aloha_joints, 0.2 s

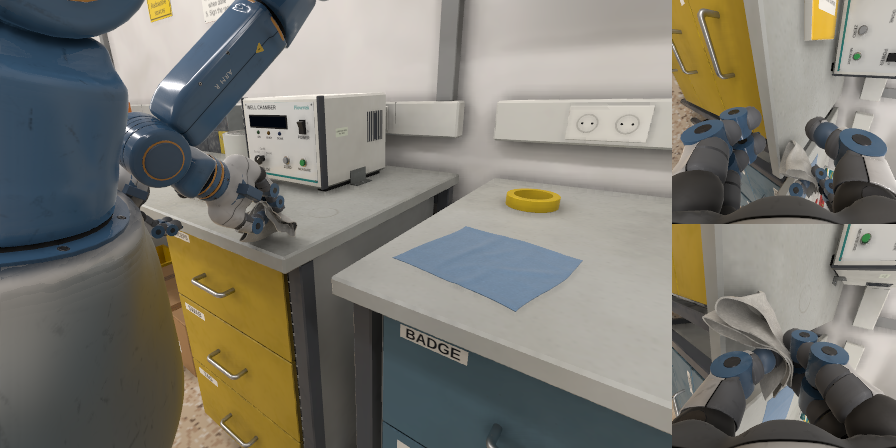R joints 28 63 19 145 30 -100 -20, 384 -243 955, 67 -48 -56, 46 -33 83, 0, tips 0 -12 115, 15 8 119, -16 7 119. L joints 29 77 39 126 4 -46 97, 448 -71 947, 58 -58 -57, 40 -41 82, 40, tips 0 32 116, 15 -30 117, -15 -30 117. Torso joints 298. Camera -198 -318 1135, 93 -7 -35, -9 -100 -4
[0.507, 1.349, 0.684, 2.205, 0.065, -0.802, 1.687, 0.35, 0.000, 0.032, 0.116, 0.015, -0.030, 0.117, -0.015, -0.030, 0.117, 0.480, 1.101, 0.335, 2.537, 0.517, -1.749, -0.347, 0.00, 0.000, -0.012, 0.115, 0.015, 0.008, 0.119, -0.016, 0.007, 0.119, 0.298]

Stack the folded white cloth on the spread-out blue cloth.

[0.507, 1.350, 0.683, 2.205, 0.065, -0.803, 1.687, 0.35, 0.000, 0.032, 0.116, 0.015, -0.030, 0.117, -0.015, -0.030, 0.117, 0.513, 0.978, 0.373, 2.553, 0.561, -1.651, -0.383, 0.00, 0.000, -0.010, 0.114, 0.015, 0.007, 0.118, -0.016, 0.003, 0.117, 0.299]
